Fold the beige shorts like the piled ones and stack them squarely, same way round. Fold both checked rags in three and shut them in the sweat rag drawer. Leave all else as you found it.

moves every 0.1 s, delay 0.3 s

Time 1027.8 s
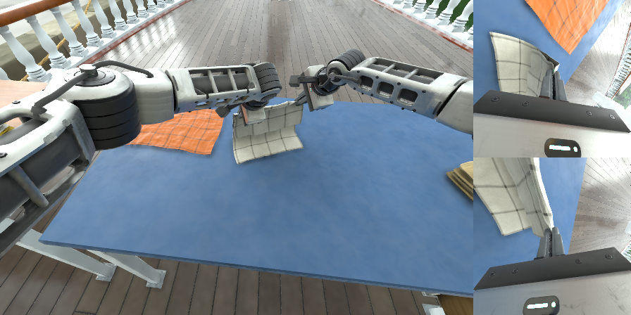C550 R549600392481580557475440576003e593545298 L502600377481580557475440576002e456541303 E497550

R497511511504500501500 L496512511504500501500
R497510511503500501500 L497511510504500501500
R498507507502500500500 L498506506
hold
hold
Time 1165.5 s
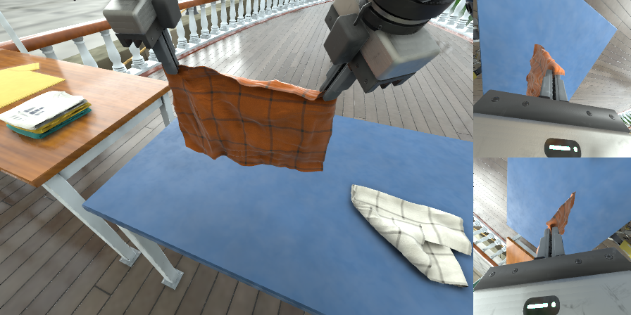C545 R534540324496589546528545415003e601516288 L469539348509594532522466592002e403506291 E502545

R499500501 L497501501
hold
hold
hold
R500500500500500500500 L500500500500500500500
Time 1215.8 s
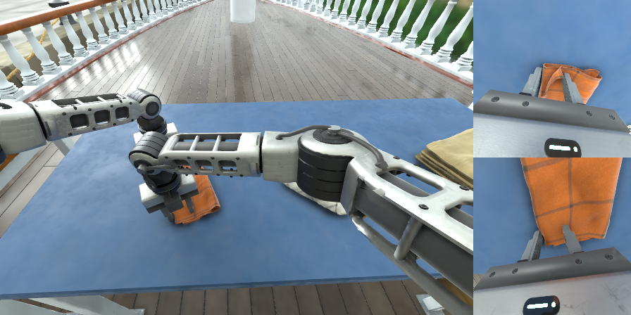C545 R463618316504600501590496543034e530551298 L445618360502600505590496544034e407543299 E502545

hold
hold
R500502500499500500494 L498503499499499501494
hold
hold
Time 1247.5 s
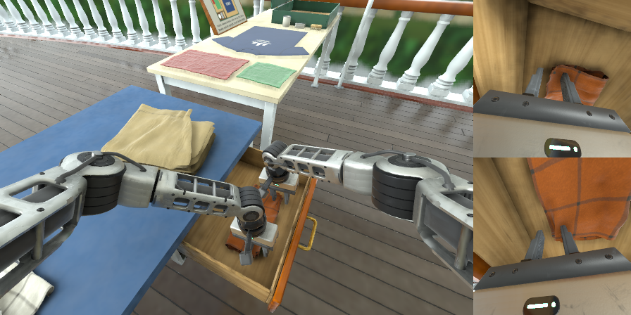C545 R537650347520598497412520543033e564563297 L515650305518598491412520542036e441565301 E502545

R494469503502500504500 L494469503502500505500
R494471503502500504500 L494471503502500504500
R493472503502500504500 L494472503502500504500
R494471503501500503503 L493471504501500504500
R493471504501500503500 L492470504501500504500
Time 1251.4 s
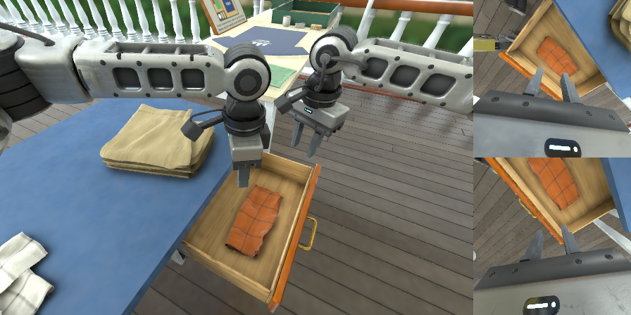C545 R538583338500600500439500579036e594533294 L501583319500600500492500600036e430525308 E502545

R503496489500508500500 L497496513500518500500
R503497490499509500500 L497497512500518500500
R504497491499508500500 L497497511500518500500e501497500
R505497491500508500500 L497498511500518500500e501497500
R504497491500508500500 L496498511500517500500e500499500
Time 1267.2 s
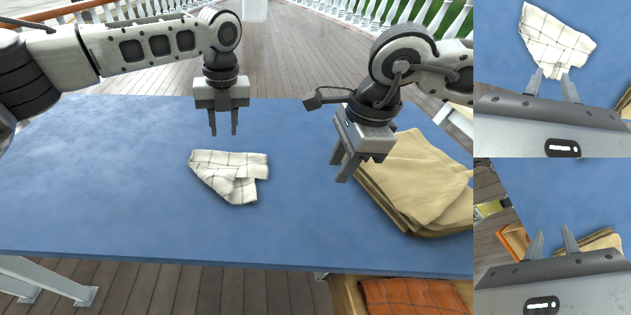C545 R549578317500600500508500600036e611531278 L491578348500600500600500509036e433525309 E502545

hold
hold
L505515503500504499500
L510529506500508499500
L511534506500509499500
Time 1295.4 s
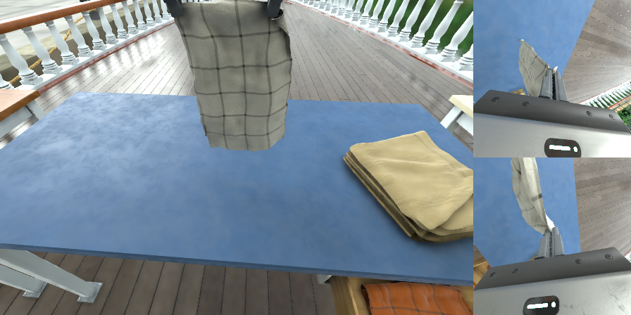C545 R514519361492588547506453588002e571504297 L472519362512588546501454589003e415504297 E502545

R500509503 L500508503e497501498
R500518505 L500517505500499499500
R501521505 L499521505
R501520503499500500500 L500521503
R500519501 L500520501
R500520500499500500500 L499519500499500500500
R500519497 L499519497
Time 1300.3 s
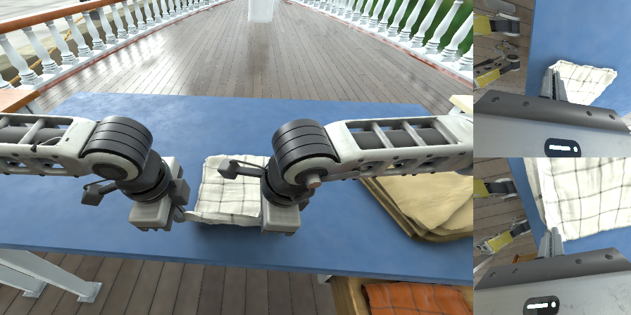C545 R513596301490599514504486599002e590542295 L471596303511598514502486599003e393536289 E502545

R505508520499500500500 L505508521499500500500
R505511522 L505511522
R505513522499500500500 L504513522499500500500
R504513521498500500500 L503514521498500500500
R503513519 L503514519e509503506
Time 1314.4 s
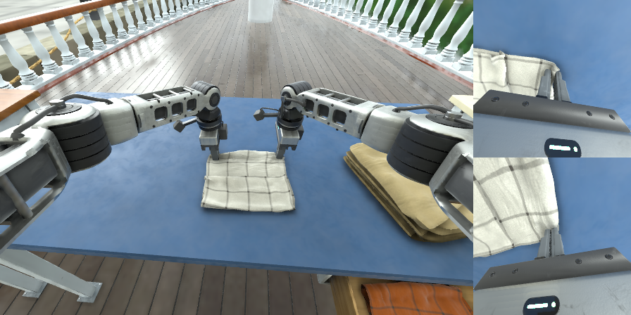C545 R533617367495600502503498600001e567548302 L482617366505600502504498600008e439547307 E502545

R499481486 L499480488e484486501
R500487491 L499487491
R500496497
hold
hold
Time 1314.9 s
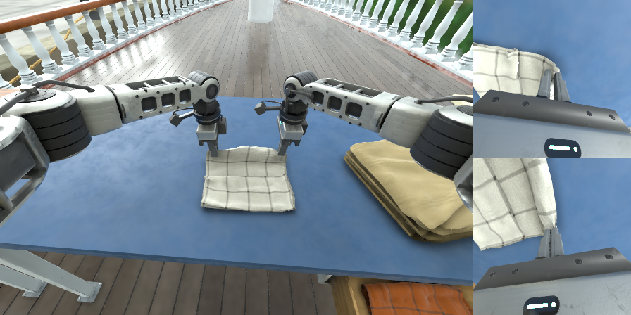C545 R533609363495600503504498600001e574545301 L482609362505600502504498600008e432542307 E502545

hold
R500493492 L500493493
R500487484 L500486486499500500500
R500486481 L499485484
R499489481499500500500 L499490484
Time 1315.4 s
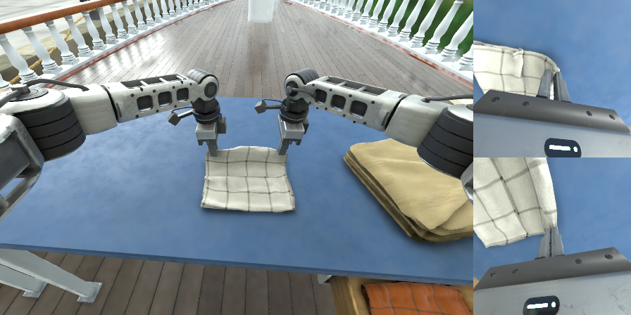C545 R533608362495600502504498600001e575544301 L482608362505600502504498600008e431542307 E502545

R499493481 L499493483499500500500
R499495481498500500500 L500495483
R499497481 L500497483499500500500
R499499481 L500498483498500500500
R499501480498500501500 L499500483e492497498
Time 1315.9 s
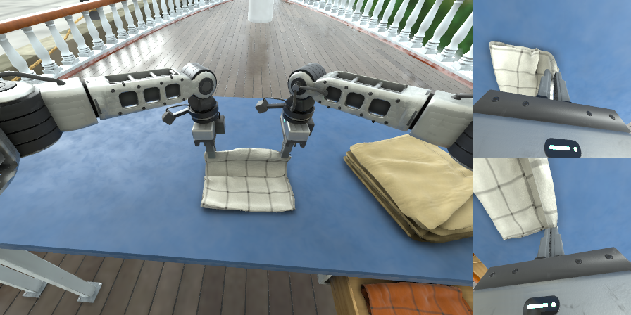C545 R533602352495600502503498600001e584542298 L482602353505600501504499600008e424539306 E502545

R500503480e510499495 L499503482498500500500
R499506479498500500500 L500506481498500500500
R499508479 L500509481498500500500
R499510480498500500500 L499510482498500500500
R500510481498500500500 L499510483498500500500
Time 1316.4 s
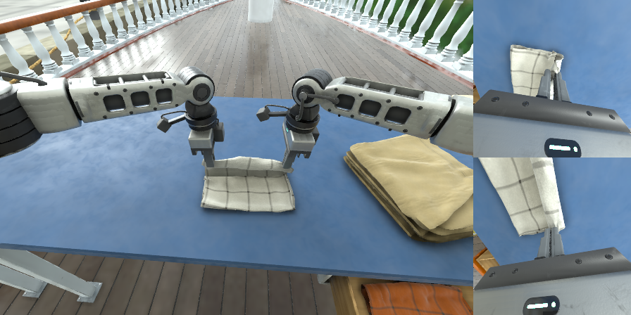C545 R532602341494600499503501600001e590541295 L481601343505600499504501600008e419538304 E502545

R499512482498500500500 L500512484
R499514483 L500514485499500500500
R500517485499500500500 L499517486498500500500
R500517487499500500500 L499517488
R500511492 L500511493
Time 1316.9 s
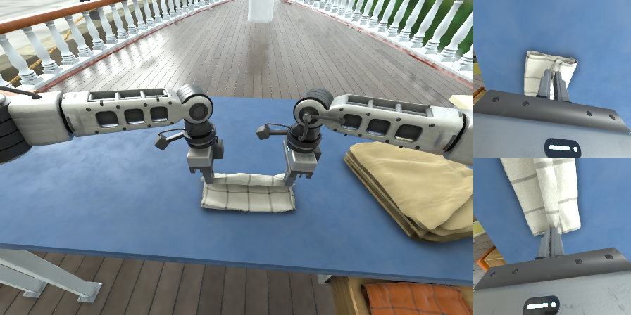C545 R532607330495600496504504600001e594544292 L481607334505600496504504600008e415541303 E502545

hold
hold
L500500500
R500500500
R500500500499500500500
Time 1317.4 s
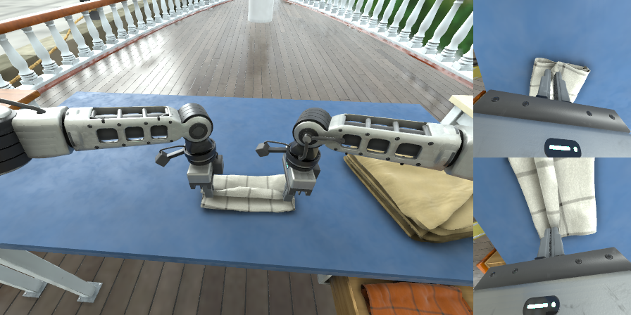C545 R532613325495600495504505600001e595547291 L481613329505600494504506600008e414544302 E502545

R500501498498500500500 L500501498498500500500
R500502497497500500514 L499502497496500500507
R501502498497500500500 L499502498
R500502500498500500526 L499501500498500501516
R500501501498499500500 L499500501498500501500
R500500501498499500516 L500500502498500500515
R500500501
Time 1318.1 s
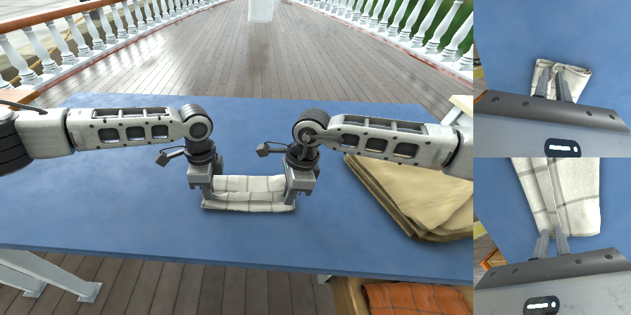C545 R532614324495599491504509600015e595547291 L481614328505599491504509599015e414545302 E502545

R499500501499500500500 L500501500499500500500
R500501499 L499501498
R500501496 L498501496
R500502493 L498501493
R500501490 L498501490
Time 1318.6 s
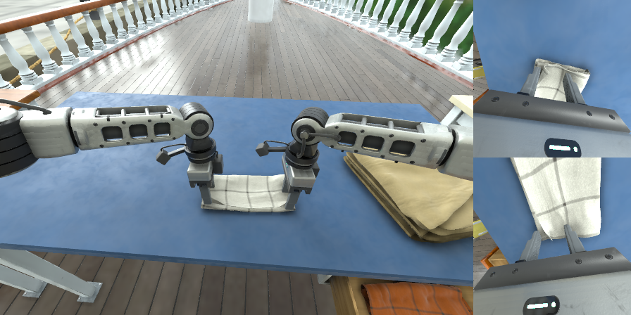C545 R532614324495599488503512599046e594548292 L481614328505599487504512599045e416545302 E502545

R500501488 L499501487
R499501486 L499501485e494497498
R499500484 L498501483
R500500484 L497500483
R500500487 L498500485
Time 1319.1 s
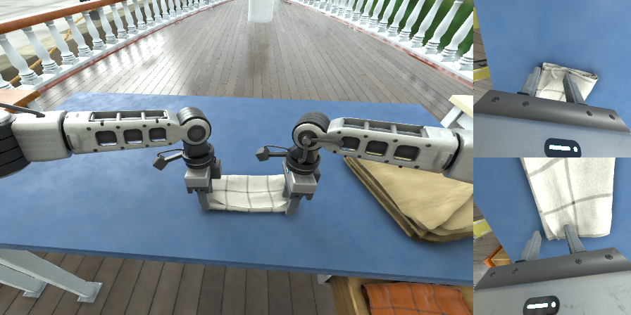C545 R532615320495599488503512599046e596548290 L480615324505599487504512599045e413546301 E502545

R500499491 L499499489
R499494495 L500494494
R499488498501500500500 L501487497501500500500
R499482500503500500500 L501481499503500500500
R500479502503500500500 L501479501503500500500
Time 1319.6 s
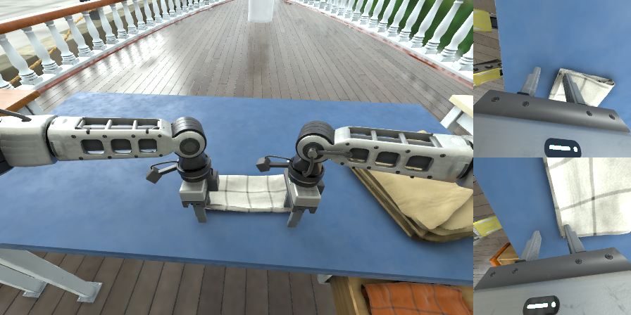C545 R531615313495599488503512599046e598548288 L479615315505599488504512599045e410545299 E502545

R500480508503500500500 L502481508503500500500
R498484514503500500500 L503485513503500500500
R499492510502500500500 L503492510502500500500
hold
hold
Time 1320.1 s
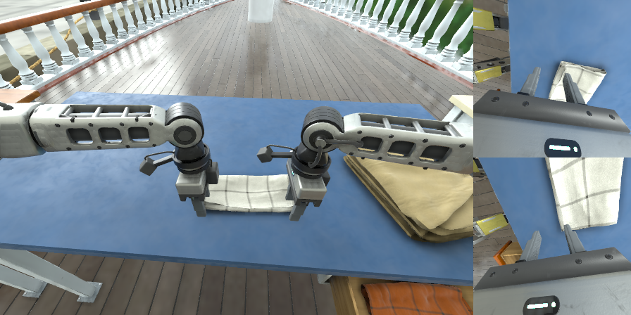C545 R531605314495600493503507600046e600544288 L480605316505600492504508600045e409541300 E502545

L500500500
R499501501 L500501501
R499506505502501499500 L501506504502500500500
R499511509504501499500 L503511506504500500500
R499513509504500499500 L503513507505500501500
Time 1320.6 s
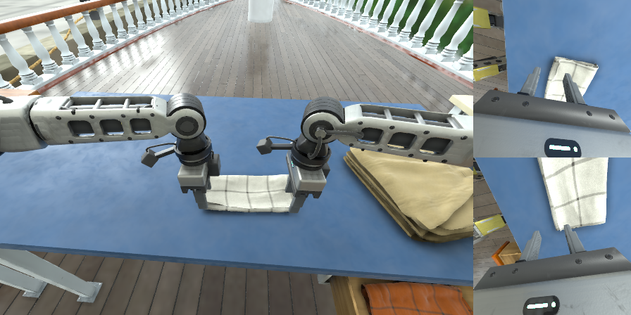C545 R531603316495600495503506600046e599543289 L480603319505600494504506600045e409540300 E502545

R499512508504500499500 L502513506505500501500
R499512506503500499500 L501513505
R500512504502500500500 L500512504502500500500
R500512502502500500500 L500512502502500500500
R501511501502500500500e500501500 L500511501502500500500e501501500
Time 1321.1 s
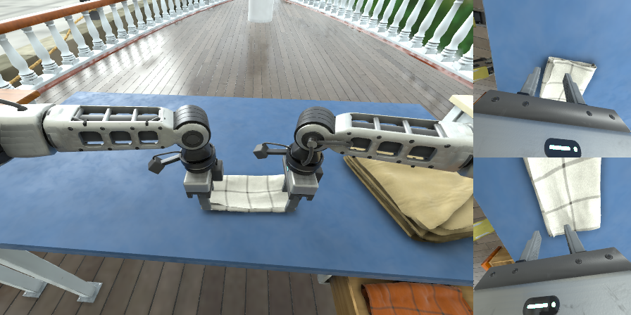C545 R530609321497600501504499600046e597545290 L481609322504600501504499600045e411542301 E502545

R500507500 L500506501
L500501501
R500500500
hold
L500501500
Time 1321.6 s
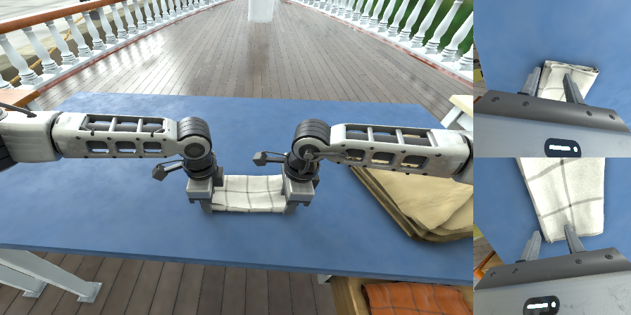C545 R530614321497600504504496600046e597547290 L481614323504600503504496600045e412543301 E502545

R500504500 L500505500
R500509500 L500509500
R500509500 L500508500
R500505500 L500505500
R500502500
hold
R500502500500500500495 L500502500500500500495
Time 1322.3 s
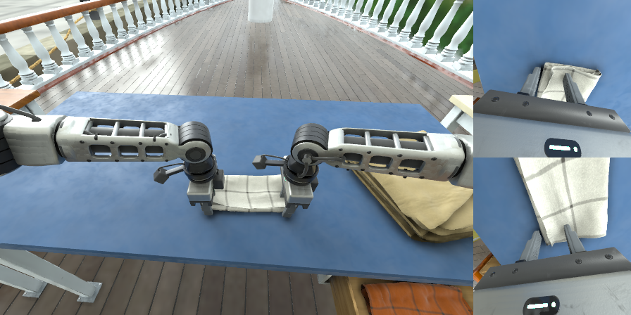C545 R530617321496600504504497600046e596548290 L481617323504600503504496600045e412545301 E502545

hold
R500502500
hold
hold
hold
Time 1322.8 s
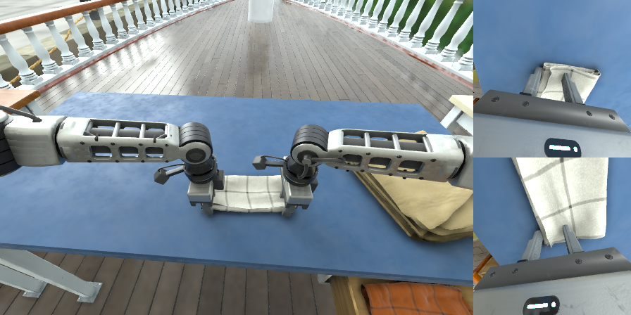C545 R530617322497600504504496600041e596548290 L481617323504600504504495600041e412545301 E502545

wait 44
R500502500499500500493 L500502499499500500493
hold
R500502499
hold
R500502499500500500495 L500503499499500500496
hold
R500502499499500500500
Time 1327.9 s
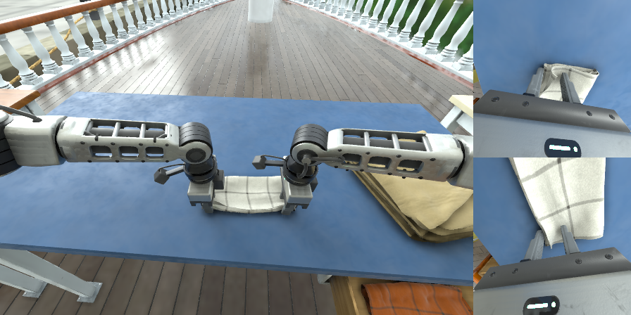C545 R530617322497600504504496600034e596548290 L481617323504600504504496600034e412545301 E502545

R500502499499500500495 L500503499499500500494
hold
R500502499499500500495 L499503498499500500496
hold
hold
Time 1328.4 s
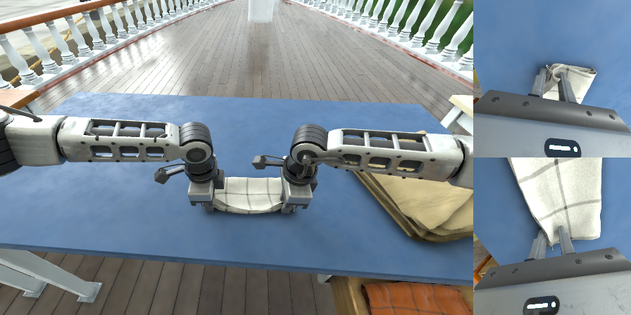C545 R530617322497600505504495600025e596548290 L482617323504600504503496600024e412545301 E502545

R501502499499500500495 L500503499499500500494
hold
hold
R500503499500500500492 L499503499499500500492
R500503499500500500492 L499503499499500500492
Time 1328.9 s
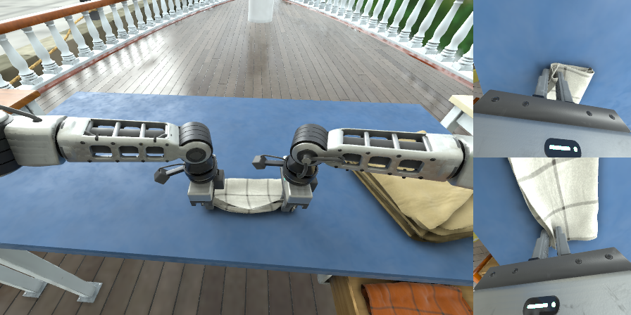C545 R530617322497600504504496600015e596548290 L482617323504600504503496600015e412545301 E502545

L499503499
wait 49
R501497501 L499497500501500500500
R501491502501499499500 L499492501
R501487504502499500500 L500487504502500500500
R500484505503500501495 L500484506502500499495
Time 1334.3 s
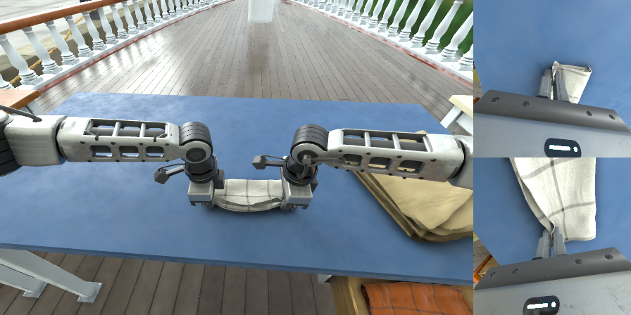C545 R530617322496600505504496600007e596548290 L482617323504600504503496600006e412545301 E502545

R500482506 L500482507502500499500
R500482508502500500500 L500482508502500499500
R500482509502500500500 L500481508502500499500
R501481509503500501500 L500481508503499500500
R501480508503499501500 L501481507503499500500
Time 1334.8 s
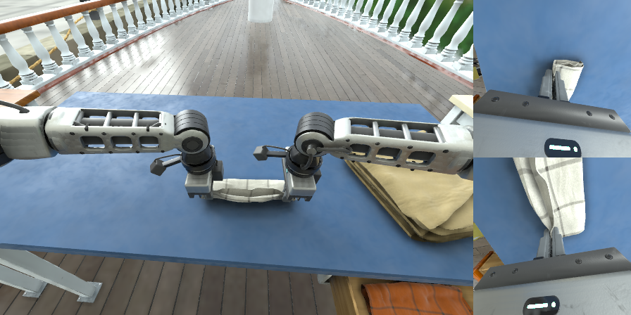C545 R530610324496600508503492600003e598545290 L481610325505600507503492600004e411542301 E502545

R500480508502498501500 L501481506502498499500
R500480509502498501500 L500480505502498499500
R500480509502498500500 L500480505503498499500
R500479509503498500500 L500479505503498499500e499487500
R500481508503498501500 L500480504502498499500
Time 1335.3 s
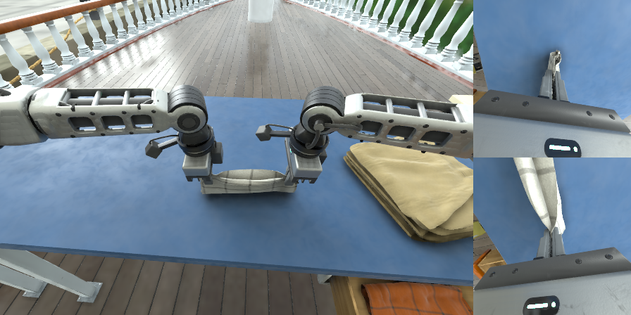C545 R530599328494599512502488599003e598540290 L482599329506599512501488599004e410537301 E502545

R500488505 L500488502
hold
hold
hold
hold
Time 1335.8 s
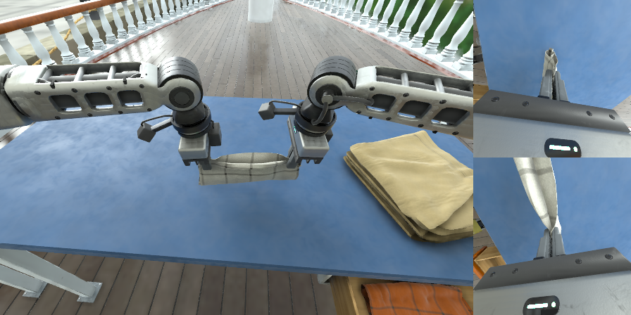C545 R531589333493598516499484599003e598536290 L482589331507598516498484599004e409532301 E502545

hold
hold
hold
hold
hold
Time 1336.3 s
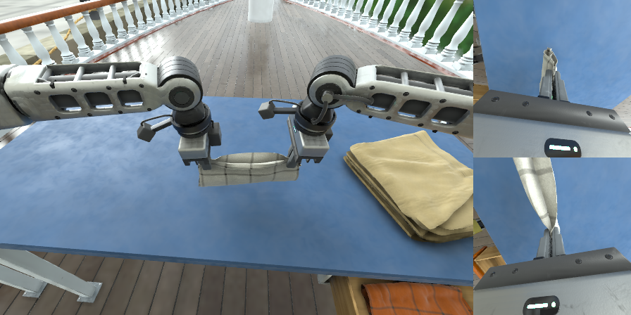C545 R531589333493598516499484599003e598536290 L482589331507598516498484599004e409532301 E502545

hold
hold
hold
hold
hold
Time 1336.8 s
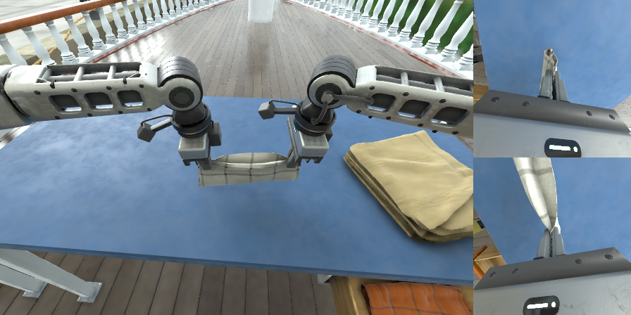C545 R531589333493598516499484599003e598536290 L482589331507599516498484599004e409532301 E502545

hold
hold
hold
hold
hold
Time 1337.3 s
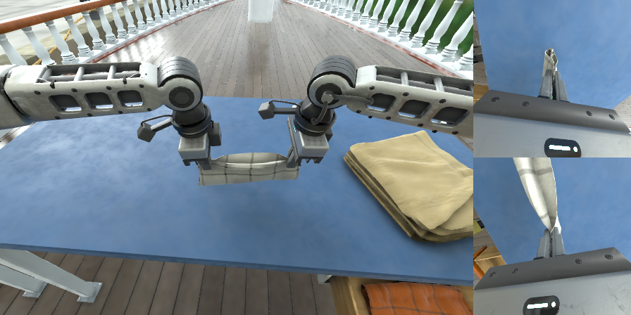C545 R531589333493598516499484599003e598536290 L482589331507599516498484599004e409532301 E502545

R499493502501496500500 L500493496502495501500
R499486504502492500500 L501486492502492501500
R499484505503491500500 L501483491502491500500
R499485505502491500500 L501484491502491500500
R498484505502491500500 L501485491502491500500
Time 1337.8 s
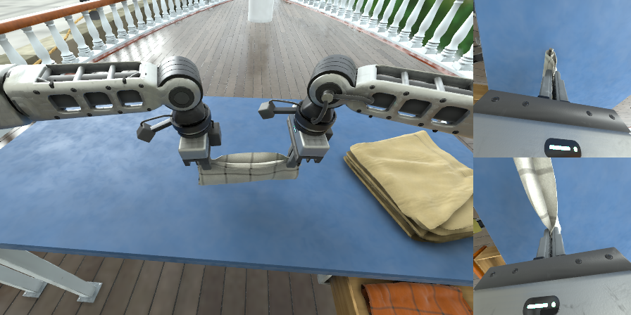C545 R530588333492598516497484599003e598536290 L482588331506598517495483599004e409531300 E502545

R498484505503491500500 L501485490502490501500
R498484505503491501500 L501484490503490501500
R499484505502491501500 L501484491503491500500
R499484505502491500500 L501484491502491500500
R498486504502491500500 L501486491501491500500
